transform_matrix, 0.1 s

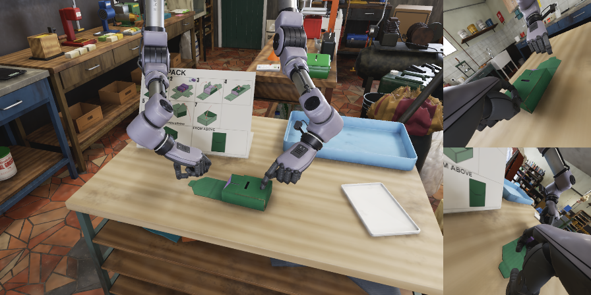R 456 -197 889, 5 11 -99, 13 98 12, 18, tips 16 23 108, 23 70 108, 5 44 74, -11 40 66, -27 38 59. L 558 42 897, 1 -19 -98, -41 90 -18, 0, tips 33 -79 95, 26 -110 121, 5 -40 64, -11 -38 59, -27 -36 55. Base. Camera 1217 -286 1467, -83 19 -53, 23 97 -1
right matrix: -0.990 0.134 0.050 0.456 0.139 0.984 0.113 -0.197 -0.034 0.119 -0.992 0.889; gripper: 0.018; thumb: 0.016 0.023 0.108; index: 0.023 0.070 0.108; middle: 0.005 0.044 0.074; ring: -0.011 0.040 0.066; little: -0.027 0.038 0.059
left matrix: -0.914 -0.406 0.013 0.558 -0.401 0.895 -0.194 0.042 0.067 -0.183 -0.981 0.897; gripper: 0.000; thumb: 0.033 -0.079 0.095; index: 0.026 -0.110 0.121; middle: 0.005 -0.040 0.064; ring: -0.011 -0.038 0.059; little: -0.027 -0.036 0.055
base: 0.000 0.000 0.000

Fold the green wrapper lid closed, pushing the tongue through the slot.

right matrix: -0.989 0.144 0.034 0.448 0.147 0.984 0.103 -0.199 -0.018 0.107 -0.994 0.885; gripper: 0.015; thumb: 0.016 0.026 0.107; index: 0.022 0.066 0.107; middle: 0.005 0.044 0.073; ring: -0.011 0.040 0.065; little: -0.027 0.038 0.058
left matrix: -0.912 -0.409 0.003 0.555 -0.404 0.900 -0.165 0.045 0.065 -0.152 -0.986 0.890; thumb: 0.034 -0.079 0.095; index: 0.025 -0.099 0.124
